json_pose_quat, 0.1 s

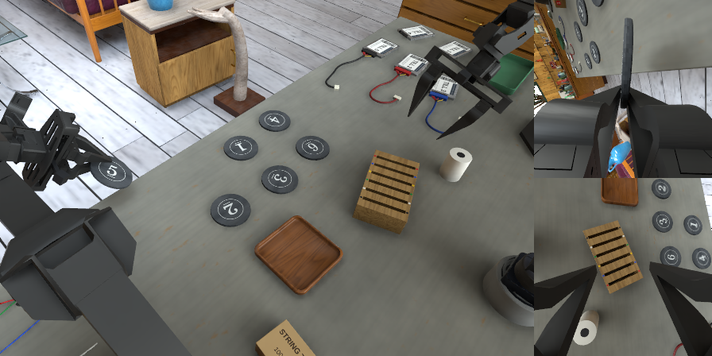R 266 -69 159, 16 52 -84, 98 3 21, 61. L 624 368 81, -8 -80 -59, 28 55 -78, 4. Camera 102 503 562, 46 -49 -74, -69 -72 5
{"right": {"position": [0.266, -0.069, 0.159], "rotation": [0.121, -0.646, -0.708, -0.260], "gripper": 0.061}, "left": {"position": [0.624, 0.368, 0.081], "rotation": [0.030, 0.142, 0.881, -0.450], "gripper": 0.004}}

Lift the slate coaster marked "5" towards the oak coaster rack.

{"right": {"position": [0.266, -0.065, 0.165], "rotation": [0.089, -0.590, -0.755, -0.272], "gripper": 0.042}, "left": {"position": [0.616, 0.348, 0.091], "rotation": [-0.005, 0.105, 0.886, -0.452], "gripper": 0.000}}
